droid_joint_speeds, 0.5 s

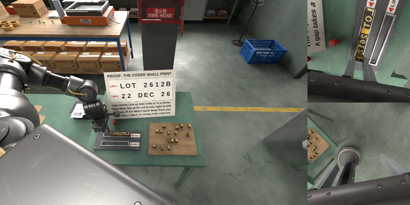R joints -34 145 34 124 -53 27 165, 439 -316 396, 0 0 -100, 0 -100 0, 110. L joints 77 69 -121 117 -52 -22 -112, 323 444 63, 0 0 -100, -90 -44 0, 19. Torso joints 911. Base. Head 28 50. Camera 117 38 743, 57 30 -76, 47 -88 0

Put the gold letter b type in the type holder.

[0.01, 0.00, 0.01, 0.01, 0.00, 0.00, 0.01, 0.00, 0.05, 0.01, -0.10, 0.00, 0.06, 0.00, -0.03, 0.91, -0.001, 0.000, 0.000, 0.000, 0.00, 0.00]
